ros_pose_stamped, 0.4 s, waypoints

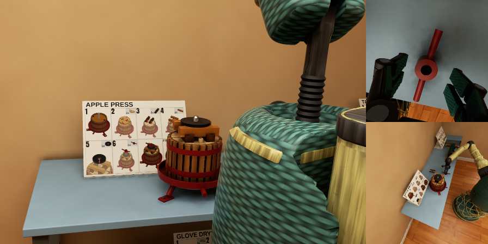R 487 -418 67, -1 -1 -100, -34 -94 1, 74. Camera -387 574 591, 80 -54 -26, -55 -83 5
pose: {position: {x: 0.4872, y: -0.4183, z: 0.0671}, orientation: {x: 0.985, y: -0.171, z: -0.003, w: 0.003}}
gripper: {position: 0.0740}

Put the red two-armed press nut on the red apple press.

pose: {position: {x: 0.4853, y: -0.4170, z: 0.0264}, orientation: {x: 0.985, y: -0.175, z: -0.003, w: 0.003}}
